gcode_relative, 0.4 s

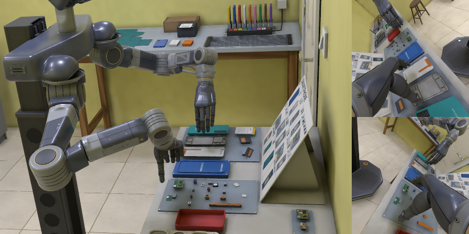R 371 -225 110, 0 2 -100, 1 100 2, 96, tips 15 -12 123, 21 106 124, 4 106 125, -13 107 122, -28 104 102. L 439 137 107, 0 12 -99, 0 99 12, 96, tips 15 12 123, 21 -106 124, 4 -106 125, -13 -107 122, -28 -104 102. Base. Camera 700 -1602 895, -19 90 -40, 98 17 -8

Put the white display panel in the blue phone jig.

T1 G91 G1 X-0.2 Y0.4 Z-31.2
T2 G91 G1 X-0.3 Y0.4 Z-31.8
